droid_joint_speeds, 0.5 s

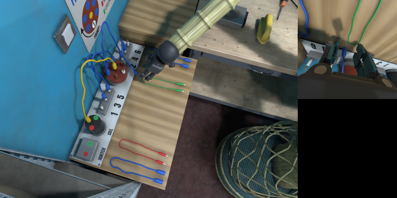R joints 122 31 34 94 -85 -41 64, 893 -262 61, 38 -5 -92, 13 99 0, 48. Torso joints 582. Camera 827 219 953, 4 -36 -93, -99 -15 2

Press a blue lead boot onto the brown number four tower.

[-0.10, -0.04, 0.04, -0.16, 0.13, -0.03, -0.14, 0.72, 0.000]
